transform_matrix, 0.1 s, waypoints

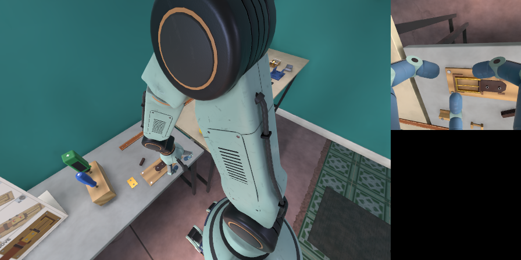R 297 -27 109, -3 -25 -97, 59 78 -22, 45, tips 0 -31 132, 27 15 133, -27 15 132. Base. Head -47 50. Camera 26 154 714, 44 -47 -77, -73 -69 0
matrix: -0.810 0.585 -0.027 0.297 0.572 0.781 -0.251 -0.027 -0.126 -0.219 -0.968 0.109; gripper: 0.045; thumb: 0.000 -0.031 0.132; index: 0.027 0.015 0.133; middle: -0.027 0.015 0.132
base: 0.000 0.000 0.000
head: -0.815 0.876

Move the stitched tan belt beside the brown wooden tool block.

matrix: -0.869 0.494 0.024 0.333 0.481 0.855 -0.196 -0.041 -0.117 -0.159 -0.980 0.120; gripper: 0.046; thumb: 0.000 -0.030 0.133; index: 0.026 0.015 0.132; middle: -0.026 0.015 0.132
